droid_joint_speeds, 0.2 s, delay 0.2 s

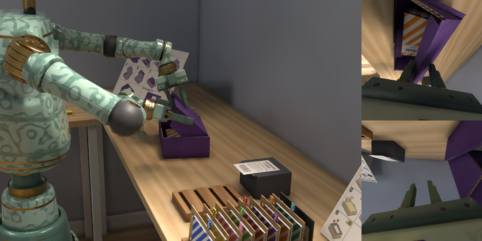R joints 68 35 -95 121 27 -118 118, 525 -146 160, 95 -15 -29, 6 95 -32, 30. L joints 80 30 -78 94 98 -81 -9, 543 55 151, 24 -37 -90, 96 -3 27, 38. Torso joints 361. Base. Camera 161 -1581 647, 22 92 -31, 97 -23 1

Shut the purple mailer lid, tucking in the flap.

[0.65, 0.29, -0.21, -0.37, 0.46, 0.68, -1.46, 0.73, -0.39, 0.14, -0.06, 0.46, -1.26, 0.18, 0.61, 0.68, -0.002, 0.000, 0.000, 0.00]
